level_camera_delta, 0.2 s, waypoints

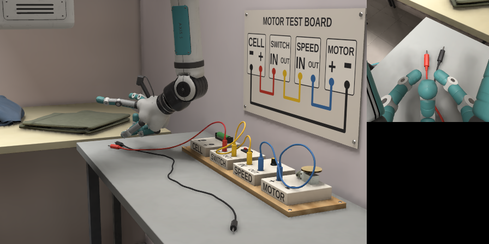R -157 324 1510, -70 55 46, 69 68 24, 93, tips 0 -124 124, 111 -36 129, 10 15 147, 12 -17 93, -17 -6 147. Base. Camera 383, 0 20 98, 100 1 0

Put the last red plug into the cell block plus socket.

R495511504500500501499t500499499i500500500m500501500r500500499l500500500 B500500500
